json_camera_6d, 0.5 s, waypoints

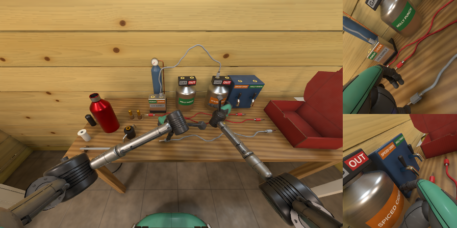R 303 -66 738, -10 -36 93, 99 -8 8, 96, tips 15 -12 123, 24 106 124, 6 106 125, -10 40 66, -21 39 59. L -20 94 562, -23 71 66, 10 69 -71, 46, tips 15 -17 124, 24 -77 125, 6 -77 125, -10 -40 66, -22 -40 59. Base. Head 0 38. Camera 525, 0 -72 -69
{"right": {"position": [0.303, -0.066, 0.738], "rotation": [-0.046, -0.929, -0.368, 0.994, -0.081, 0.080], "gripper": 0.096, "thumb": [0.015, -0.012, 0.123], "index": [0.024, 0.106, 0.124], "middle": [0.006, 0.106, 0.125], "ring": [-0.010, 0.040, 0.066], "little": [-0.021, 0.039, 0.059]}, "left": {"position": [-0.020, 0.094, 0.562], "rotation": [0.969, 0.095, 0.229, 0.101, 0.693, -0.714], "gripper": 0.046, "thumb": [0.015, -0.017, 0.124], "index": [0.024, -0.077, 0.125], "middle": [0.006, -0.077, 0.125], "ring": [-0.010, -0.040, 0.066], "little": [-0.022, -0.040, 0.059]}, "base": [0.000, 0.000, 0.000], "head": [0.001, 0.664]}

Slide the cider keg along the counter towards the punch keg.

{"right": {"position": [0.279, -0.067, 0.739], "rotation": [-0.046, -0.929, -0.368, 0.994, -0.081, 0.080], "gripper": 0.093, "thumb": [0.015, -0.012, 0.122], "index": [0.024, 0.105, 0.124], "middle": [0.006, 0.106, 0.125], "ring": [-0.010, 0.040, 0.066], "little": [-0.021, 0.039, 0.059]}, "left": {"position": [-0.020, 0.094, 0.562], "rotation": [0.969, 0.095, 0.229, 0.101, 0.693, -0.714], "gripper": 0.046, "thumb": [0.015, -0.017, 0.124], "index": [0.024, -0.077, 0.125], "middle": [0.006, -0.078, 0.125], "ring": [-0.010, -0.040, 0.066], "little": [-0.021, -0.040, 0.059]}, "base": [0.000, 0.000, -0.001], "head": [0.001, 0.663]}
